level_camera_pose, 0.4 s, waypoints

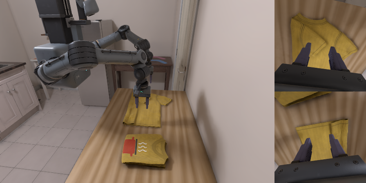R 22 478 711, 0 100 0, -99 0 13, 49. L 71 478 1064, 0 100 0, 99 0 -13, 50. Base. Camera 624, -1 47 88, 100 2 0
R505620428500600500401500513049 L518620516500600500599500487050 B500500500

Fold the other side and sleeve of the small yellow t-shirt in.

R520632426500600500401500513049 L546632505
